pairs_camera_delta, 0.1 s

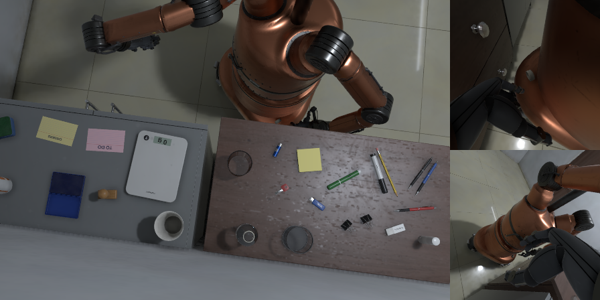R -255 -332 1334, 0 14 99, 93 -38 5, 50, tips 12 8 105, 20 70 106, 5 70 105, -8 34 56. L 344 -145 1925, 3 -56 83, 78 -51 -37, 58, tips 12 9 103, 13 -86 105, 5 -37 62, -9 -34 56. Camera 2216, 0 -15 -99

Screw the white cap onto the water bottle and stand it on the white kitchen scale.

R: position x=+0 y=+0 z=+0 grip=-1 thumb thumb_x=+0 thumb_y=+1 thumb_z=+0 index index_x=+0 index_y=+0 index_z=+0 middle middle_x=+0 middle_y=+0 middle_z=+0 ring ring_x=+0 ring_y=+0 ring_z=+0 | L: position x=-12 y=+2 z=+3 rotation rx=-0.5 ry=-0.9 rz=+0.6 grip=-21 thumb thumb_x=+1 thumb_y=-15 thumb_z=+2 index index_x=+0 index_y=+12 index_z=+0 middle middle_x=+0 middle_y=+0 middle_z=+0 ring ring_x=+1 ring_y=+0 ring_z=+0
